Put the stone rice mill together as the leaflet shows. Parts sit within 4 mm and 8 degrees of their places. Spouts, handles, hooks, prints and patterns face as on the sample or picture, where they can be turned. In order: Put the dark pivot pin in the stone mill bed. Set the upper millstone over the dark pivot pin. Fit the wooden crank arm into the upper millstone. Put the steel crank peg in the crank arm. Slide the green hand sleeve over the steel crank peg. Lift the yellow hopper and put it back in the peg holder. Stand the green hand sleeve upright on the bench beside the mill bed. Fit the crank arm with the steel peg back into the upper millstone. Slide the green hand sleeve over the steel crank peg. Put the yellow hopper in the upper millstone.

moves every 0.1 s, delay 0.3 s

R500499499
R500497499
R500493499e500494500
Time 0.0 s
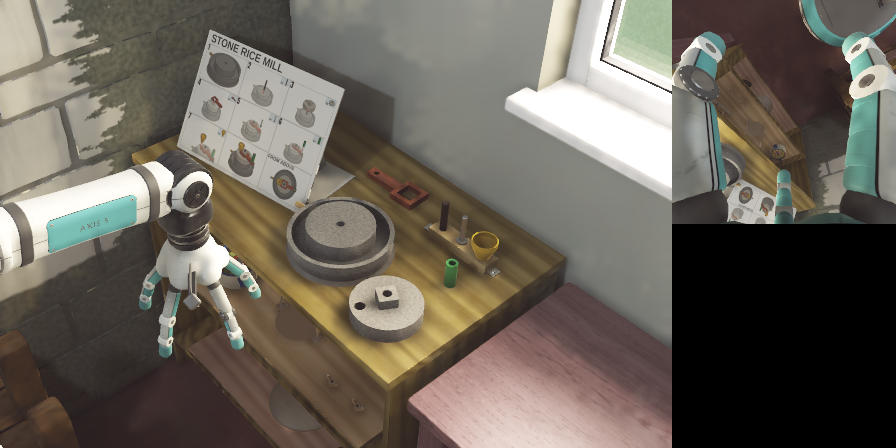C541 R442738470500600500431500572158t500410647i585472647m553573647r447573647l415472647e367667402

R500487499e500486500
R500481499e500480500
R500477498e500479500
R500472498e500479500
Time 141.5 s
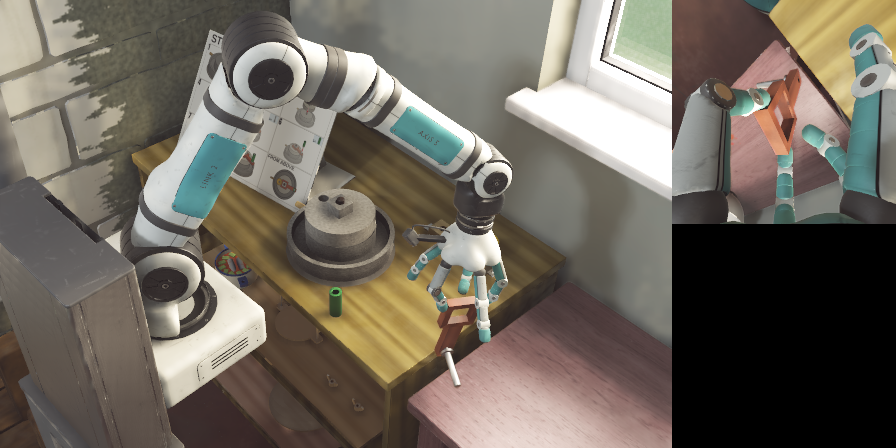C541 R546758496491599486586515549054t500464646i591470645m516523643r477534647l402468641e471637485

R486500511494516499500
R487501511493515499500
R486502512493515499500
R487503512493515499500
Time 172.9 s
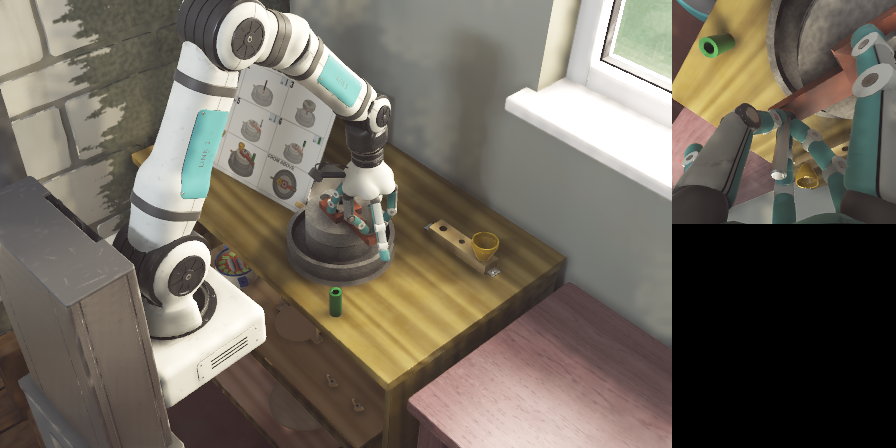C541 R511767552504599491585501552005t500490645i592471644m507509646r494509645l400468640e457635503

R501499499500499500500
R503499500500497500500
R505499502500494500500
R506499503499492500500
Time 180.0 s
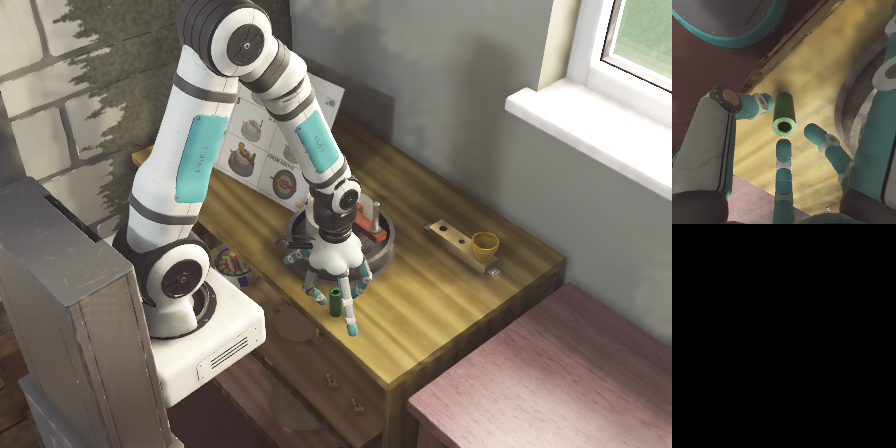C541 R495790527500600500583500555042t500471646i612464629m518524646r482524646l389464631e461635500

R500505499t500506497i498500502m497496498r503496498l501500501
Rt500501500i500499500m500499500r500499500l500500499
Rt500502500m499498500r501498500
Rt500505498i497501503m497496498r503496498l502500501
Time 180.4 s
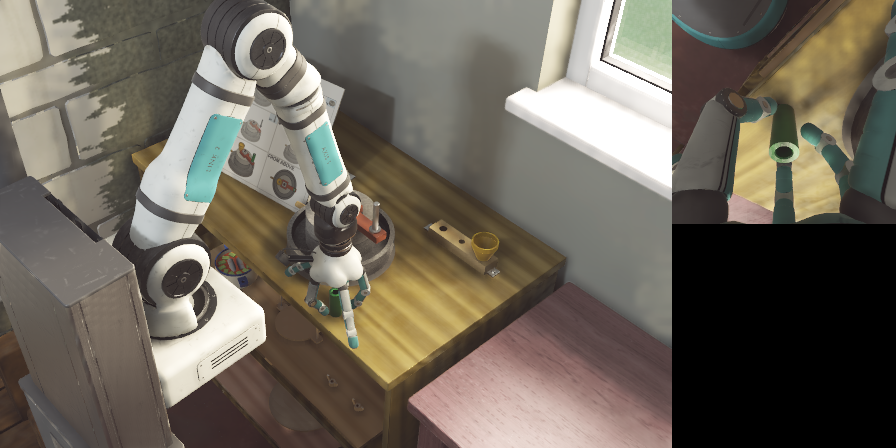C541 R495795527500600500583500555035t500476646i612464629m515522646r485521646l387464629e465638503

Rt500511495i494502505m494492496r506492496l504501503
Rt500499501i501500499m501500501r500500501l496499496
R499499499t500498503m500500502r500500502
Rt500496502i504499497m502502502r498502502l493498493
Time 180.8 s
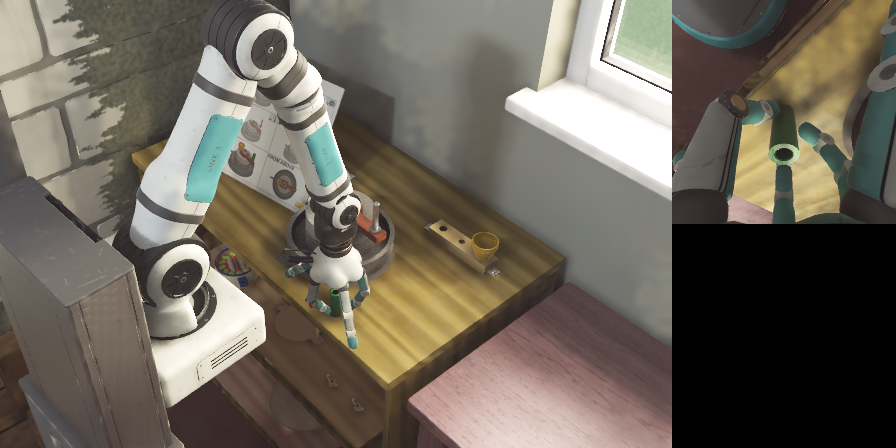C541 R495796527500600500583500555027t500480644i611464631m513518645r487518645l392465634e465638503

R499500499t500505498i498501502m497497498r502497498l497499497
Rt500500501i501500499m500500501r500500501l495498495
Rt500502501i501500499m498498501r502498501l495498495
Rt500502502
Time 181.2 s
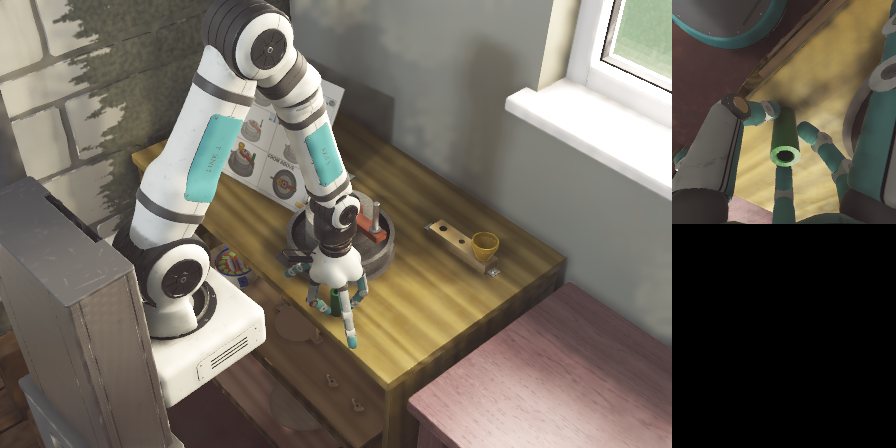C541 R495795527500600500583500555026t500480646i612463629m513518646r487517646l392465634e465638503

Rm497496500r503496500
Rt500502499m499498499r501498499
Rt500505496i497501503m497496497r503495497l498499498
Rt500509494i494502505m495493495r505493495l502501502
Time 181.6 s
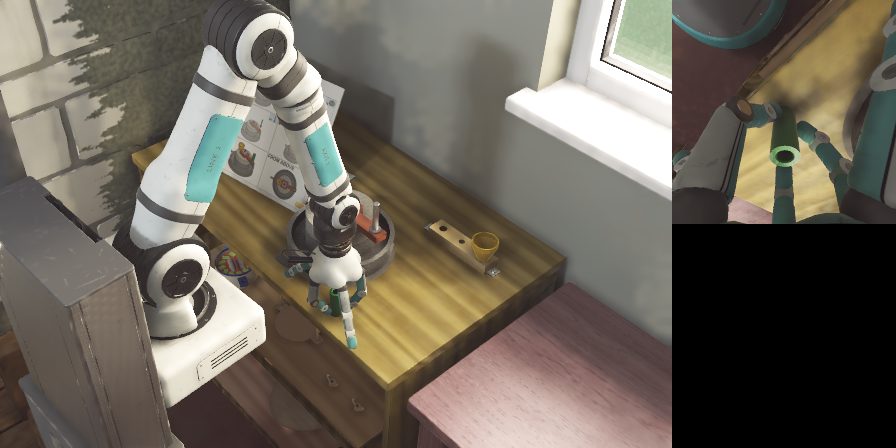C541 R495796527500600500583500555021t500483647i613464629m511516647r489516647l391465633e465638503

Rl505502504
R500498499t500509495i494502505r505494496l506502505
R500490499i494502505l505502504
R500481499i494502505l505502504
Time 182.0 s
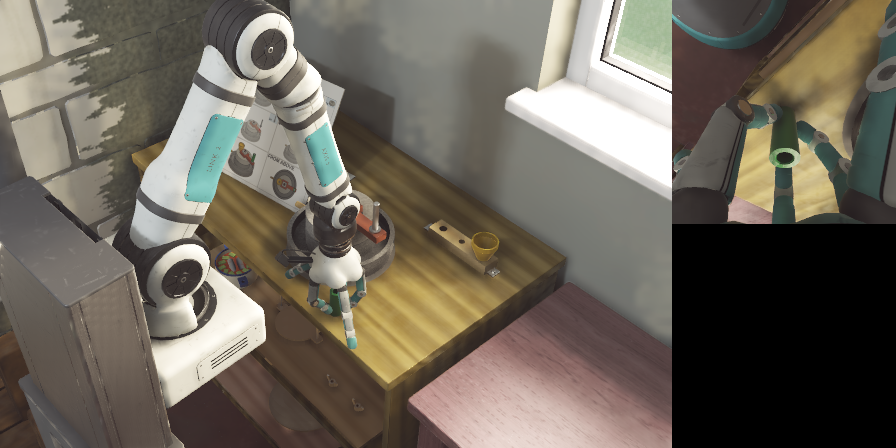C541 R495796527500600500583500555019t500484646i609465633m511515646r489514646l393465634e465638503

R499468499i494502504l503501502
R500457499i494502504
R500450499500499500500i494502504
R500447499500498500500i494502504r505494496l499499499
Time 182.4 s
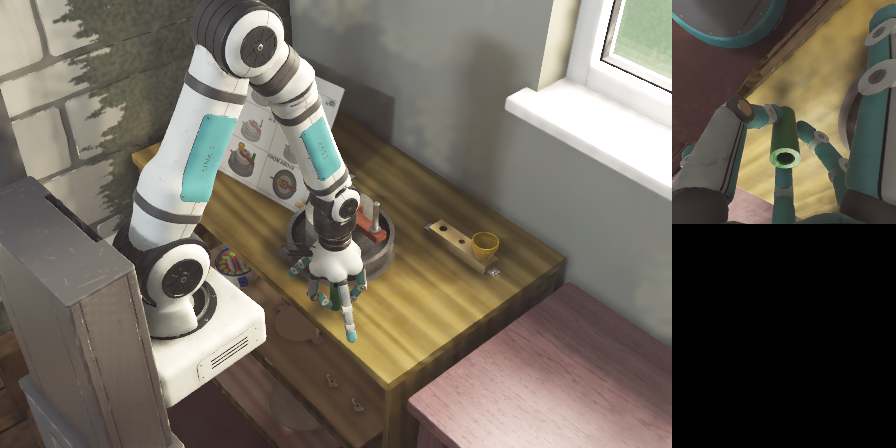C541 R495788527500600500583500555018t500484645i601467639m511515646r489514646l399468640e459634498

R500445500500498501500
R502445501500497501500
R507447508500497500500
R513452517499497500500
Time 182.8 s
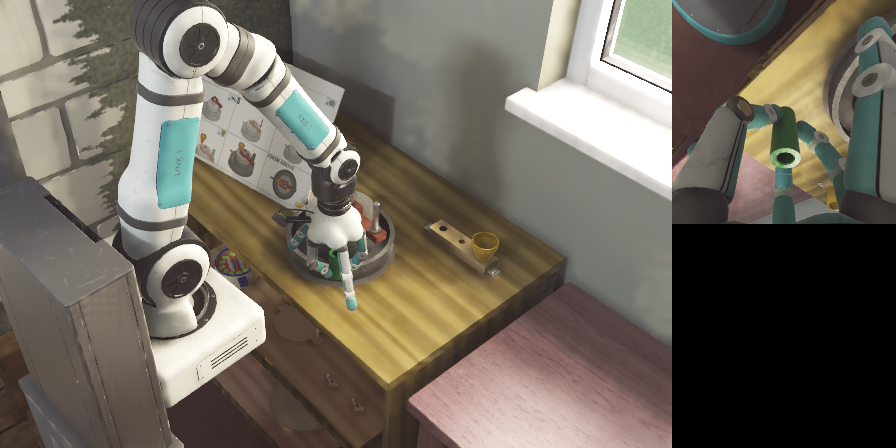C541 R495765527500600500582500557018t500484645i594469643m511515646r489514646l403468642e441627484

R521465528499497500500
R528479537500497501500
R531492542500497501500
R530500540500497500500
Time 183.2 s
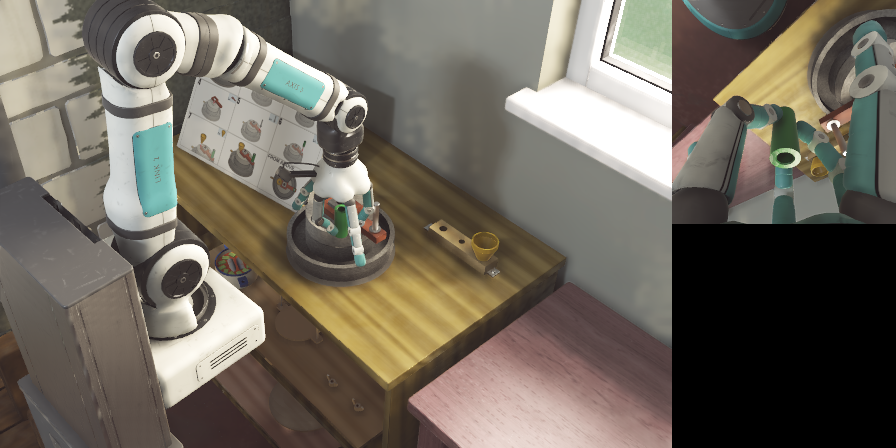C541 R500744534501600500579500561018t500484645i593470644m511515646r489514646l403468642e435626479

R523503531
R516502521
R508500509
R502499501
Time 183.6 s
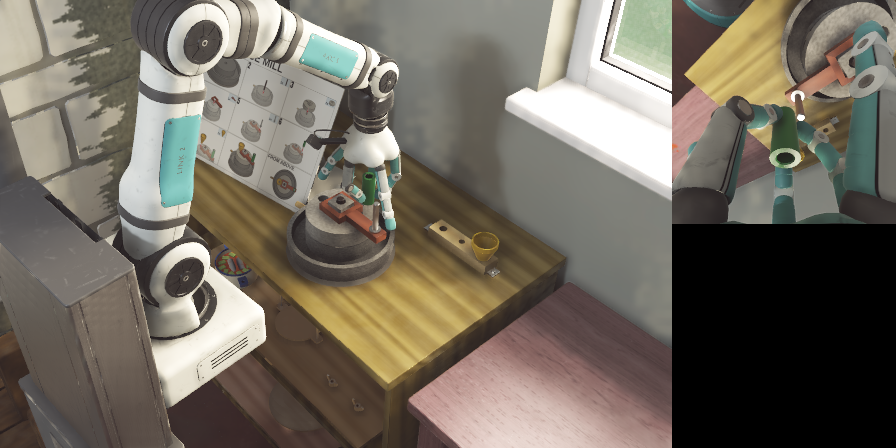C541 R512743551500600499577501564018t500484645i593470644m511515646r489514646l403468642e448629491

hold
hold
R500502499501500499500
R500505499502500499500
